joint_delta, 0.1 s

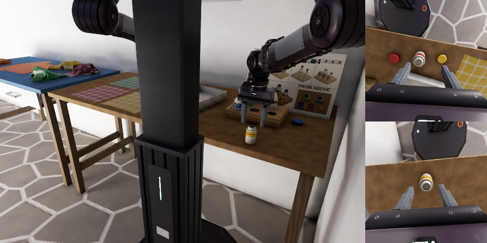R joints -39 26 -24 118 -10 -72 47, 186 -153 887, 0 0 -100, 5 100 0, 56. L joints -49 -6 12 130 -30 -79 19, 200 242 947, 0 0 -100, -5 100 0, 70. Torso joints 946. Base. Camera -606 -332 1232, 79 46 -41, 51 -86 -1

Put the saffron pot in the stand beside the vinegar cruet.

R503500498494501504500500 B500500500
